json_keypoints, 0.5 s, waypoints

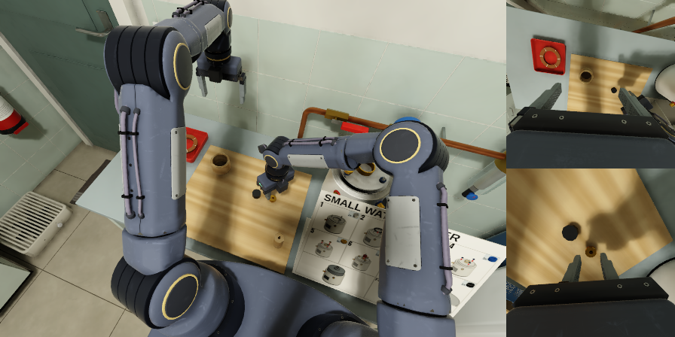R 450 99 61, 0 0 -100, 79 -62 0, 36. L 582 316 311, 0 0 -100, 7 -100 0, 110. Base. Head 20 56. Camera 41 26 811, 53 19 -83, 34 -94 0
{"right": {"points": [450.5, 99.1, 181.2, 428.4, 116.6, 61.3, 472.5, 82.1, 61.2]}, "left": {"points": [582.6, 315.8, 431.5, 586.7, 251.0, 311.4, 577.5, 380.7, 311.6]}, "base": [0.0, 0.0, 0.000], "head": [0.345, 0.971]}

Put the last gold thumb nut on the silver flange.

{"right": {"points": [451.4, 99.2, 143.9, 429.2, 116.7, 23.9, 473.2, 82.1, 23.8]}, "left": {"points": [582.9, 316.0, 431.2, 587.0, 251.3, 311.2, 577.8, 380.9, 311.3]}, "base": [0.0, 0.1, 0.000], "head": [0.343, 0.970]}
